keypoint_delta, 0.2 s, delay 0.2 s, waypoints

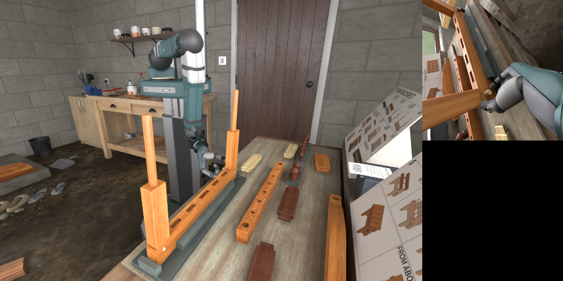R 39 364 680, 85 5 -52, -37 77 -53, 23, tips 15 19 125, 15 70 125, 6 44 75. Base. Camera 1199, -1 34 94, 100 2 0

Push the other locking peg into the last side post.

R488499506499504498502496504t500506499i500500500m500500500 B500500500
